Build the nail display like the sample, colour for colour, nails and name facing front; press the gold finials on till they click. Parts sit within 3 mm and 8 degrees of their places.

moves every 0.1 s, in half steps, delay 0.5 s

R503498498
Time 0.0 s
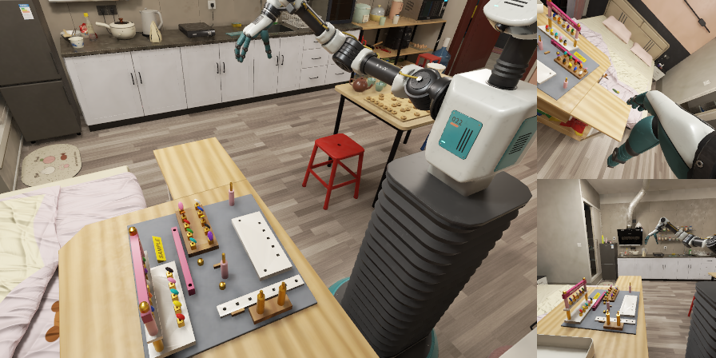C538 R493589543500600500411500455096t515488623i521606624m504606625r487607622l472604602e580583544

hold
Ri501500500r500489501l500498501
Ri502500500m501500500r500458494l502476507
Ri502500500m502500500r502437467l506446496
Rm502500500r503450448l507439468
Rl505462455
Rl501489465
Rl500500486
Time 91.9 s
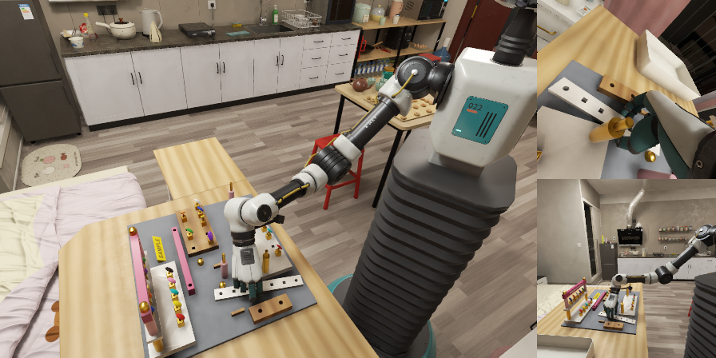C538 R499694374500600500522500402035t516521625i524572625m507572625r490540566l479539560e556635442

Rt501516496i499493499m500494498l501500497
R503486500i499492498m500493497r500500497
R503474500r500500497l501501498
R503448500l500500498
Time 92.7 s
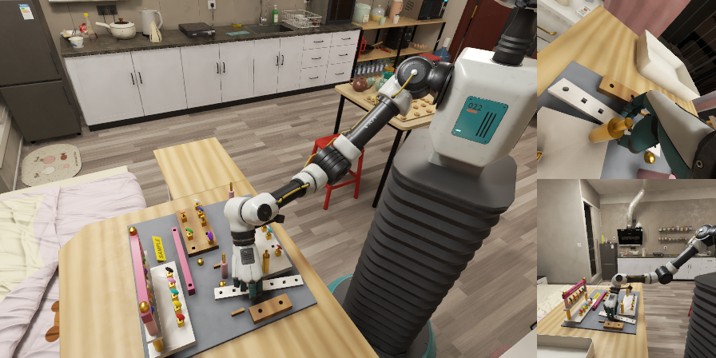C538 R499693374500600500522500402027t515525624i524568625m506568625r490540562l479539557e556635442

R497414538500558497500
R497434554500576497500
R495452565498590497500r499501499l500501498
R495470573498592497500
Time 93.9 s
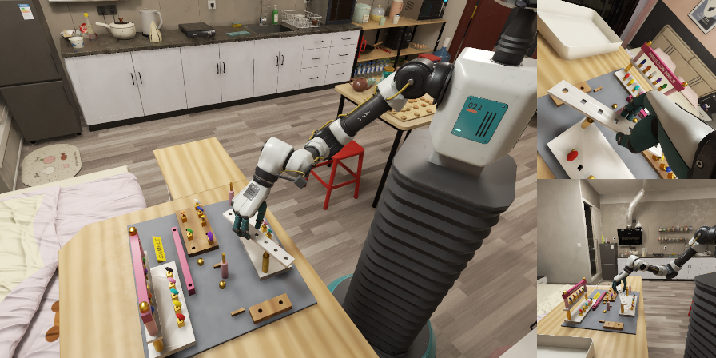C538 R497660399501600498427499432027t515525624i524567625m507567625r490542556l478542551e557638477

R500510510
R503510500
hold
R500500497
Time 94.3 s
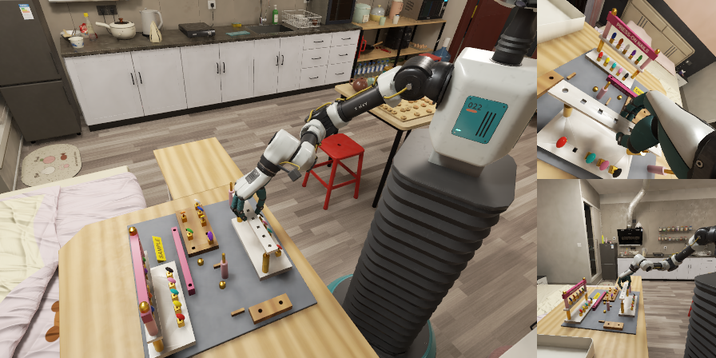C538 R495660413501600497411500455027t515525624i524567625m507567625r490542556l478542551e555628495

hold
hold
hold
R503496498
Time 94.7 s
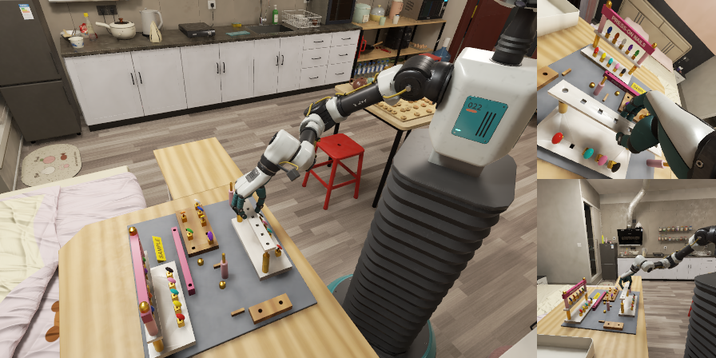C538 R495662416501600497409500459027t515525624i524567625m507567625r490542556l478542551e554624500

R502496496
hold
hold
R502498496
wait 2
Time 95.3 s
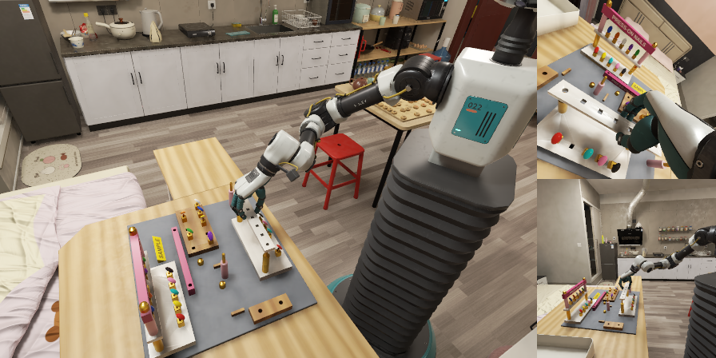C538 R495663416501600497409500459027t515525624i524567625m507567625r490542556l478542551e554624500

R502496499500502500500
R500500497
R499504496499500498500
R499508496497500500500
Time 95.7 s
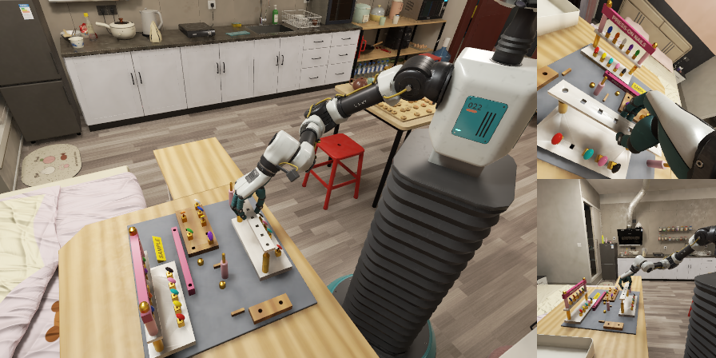C538 R495663416501600497409500459027t515525624i524567625m507567625r490542556l478542551e554625499

R500508497
hold
R502502499
R502504499
